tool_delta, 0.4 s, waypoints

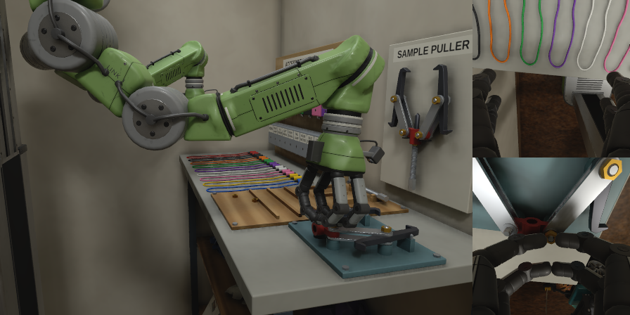R 142 215 551, -14 99 -6, 40 0 -92, 8, tips 18 -12 130, 18 12 131, -18 7 128, -18 -8 129. L -137 140 1200, 0 100 0, 31 0 -95, 126, tips 18 74 147, 18 -74 147, -18 -74 147, -18 74 147. Base. Camera 259, 0 18 98, 100 1 0

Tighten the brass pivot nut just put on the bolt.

R500502502497500483499t500500500i500500499m500499500r500501500 L500500500
